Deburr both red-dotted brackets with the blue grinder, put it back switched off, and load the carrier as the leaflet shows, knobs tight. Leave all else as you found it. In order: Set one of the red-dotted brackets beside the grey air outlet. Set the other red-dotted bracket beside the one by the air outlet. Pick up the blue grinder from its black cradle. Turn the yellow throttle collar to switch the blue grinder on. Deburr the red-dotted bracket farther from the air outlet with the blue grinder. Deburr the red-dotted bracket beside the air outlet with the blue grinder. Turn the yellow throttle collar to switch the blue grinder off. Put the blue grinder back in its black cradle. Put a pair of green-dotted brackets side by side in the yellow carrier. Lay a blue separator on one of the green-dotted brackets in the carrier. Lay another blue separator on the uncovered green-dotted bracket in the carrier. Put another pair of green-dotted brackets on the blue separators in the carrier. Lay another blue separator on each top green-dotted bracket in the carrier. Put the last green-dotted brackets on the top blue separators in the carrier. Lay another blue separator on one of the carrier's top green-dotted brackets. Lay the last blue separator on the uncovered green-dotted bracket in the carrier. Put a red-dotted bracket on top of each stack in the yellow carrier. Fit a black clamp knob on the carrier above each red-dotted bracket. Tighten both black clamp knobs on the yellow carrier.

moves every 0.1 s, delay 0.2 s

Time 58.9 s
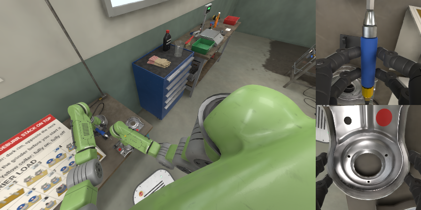C553 R447703320501600500421501561110t518436647i518562647m482562647r482437647e515640284 L402674331500600500450500414016t519516646i518484646m482484646r482516646e434620262

hold
hold
hold
hold
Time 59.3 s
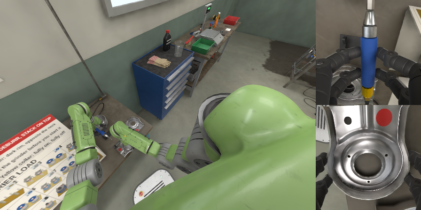C553 R447703320501600500421500561110t518436647i518562647m482562647r482437647e515640284 L402674331500600500450500414016t519516646i518484646m482484646r482516646e434620262

Rt500516502i501474502m501475502r501526502
R501497500500499500500t500506502i500490502m500491502r500510502
R501486503500496500500t500499500i500501500m500501500r500499500
R501476508500492500500i500501500m500501500r500499500
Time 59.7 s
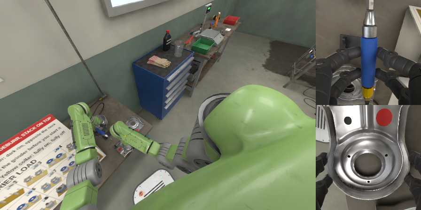C553 R447703320501600500421500561110t519436647i518562647m482562647r482437647e515640284 L402674331500600500450500414016t519516646i518484646m482484646r482516646e434620262

R501476517500482500500t500499500i500501500m500501500r500499500
R502485526500472500500t500498500i500502500m500502500r500498500
R502493532500466500500t500492499i500508500m500508500r500492500
R502497535500463500500t500492499i500509500m500509500r500492500
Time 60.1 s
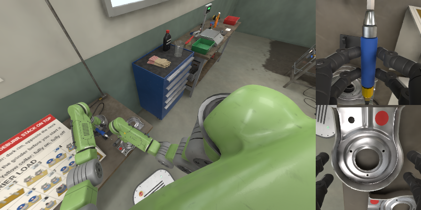C553 R447695325500600500411500545114t519434647i518564647m482564647r482435646e513638287 L401674332500600500450500414016t519516646i518484646m482484646r482516646e434620262

R502498536500462500500
R503498536500461500500
R503497536501461500500
R503497535501461500500
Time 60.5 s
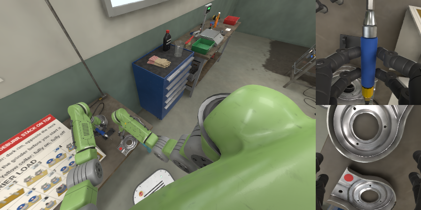C553 R448694338500600500400500500126t519426646i518574647m482573647r482426646e510636292 L401674331500600500450500414016t519516646i518484646m482484646r482516646e434620262

R503498535501462500500
R503499534500463500500
R502504528500469500500
R502507521501477500500
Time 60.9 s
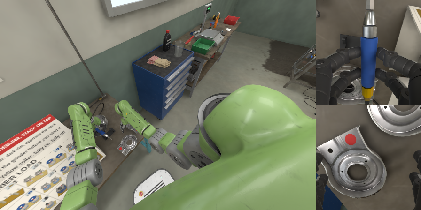C553 R449694355500600500419500441126t519426646i518574647m482574647r482426646e504630303 L402674331500600500450500414016t519516646i518484646m482484646r482516646e434620262

R501506511501487501500
hold
hold
hold
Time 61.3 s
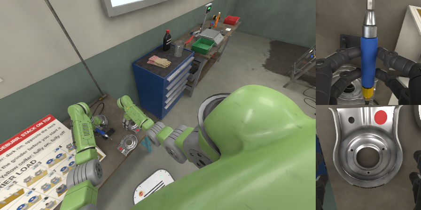C553 R449696363500600499440499420126t519426646i518574647m482574647r482426646e503628307 L402674331500600499450500414016t519516646i518484646m482484646r482516646e434620261

hold
hold
hold
hold
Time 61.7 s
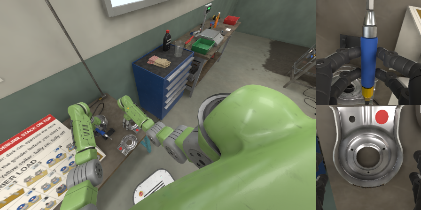C553 R449696363500600500439500420126t519426646i518574647m482574647r482426646e503628307 L402674331500600500450500414016t519516646i518484646m482484646r482516646e434620262

hold
hold
R502506499t500502500i500499500m500499500r500502500
R502513499t500506500i500495500m500495500r500506500
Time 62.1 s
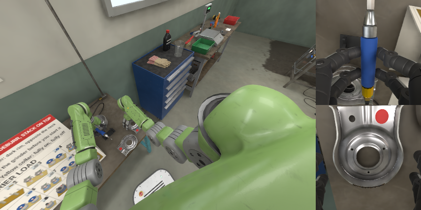C553 R449696363500600500439500421126t519426646i518574647m482574647r482426646e503628307 L402674331500600500450500414016t519516646i518484646m482484646r482516646e434620261

R502515499
R501512498t500505500i500496499m500496500r500505500
R501508499t500504500i500497499m500496500r500505500
Ri500496500m500496500r500505500
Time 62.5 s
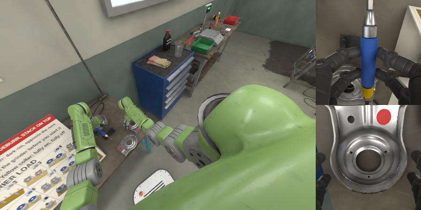C553 R450701363500600500439500421121t519432646i518569647m482569647r482432647e503628307 L402674331500600500450500414016t519516646i518484646m482484646r482516646e434620262

R501501499t500502500i500495500m500496500r500505500
Rt500503500i500498500m500501500r500499500 Li501540476m501544469r501458473
Ri500501500r500499500
Rt500503502i500492502m500492502r500509502
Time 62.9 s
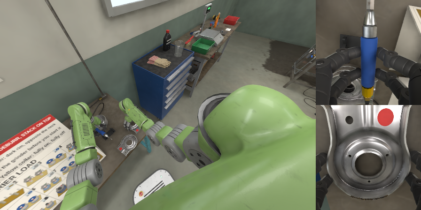C553 R449703363500600500439500421114t519435646i518566646m482565647r482436646e503628307 L402674331500600500450500414016t519516646i518484646m482484646r482516646e434620261

Rt500511502i500479503m500480502r500521502
Rt500519502i500468502m500469502r500531501
Rt500520502i500468502m500469502r500533501
hold
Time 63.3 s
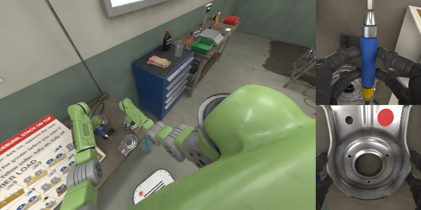C553 R449703363500600500439500421111t519437647i518564647m482563647r482437647e503628307 L402674331500600500450500414016t519516646i518484646m482484646r482516646e434620262

hold
Rt499519502
hold
hold
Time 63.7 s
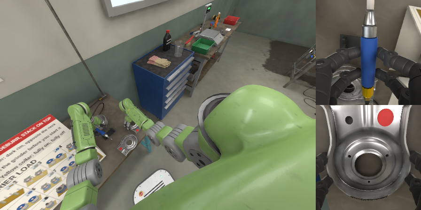C553 R449703363500600500439500420110t519438647i518563647m482563647r482438647e503628307 L402674331500600500450500414016t519516646i518484646m482484646r482516646e434620262

hold
hold
hold
hold
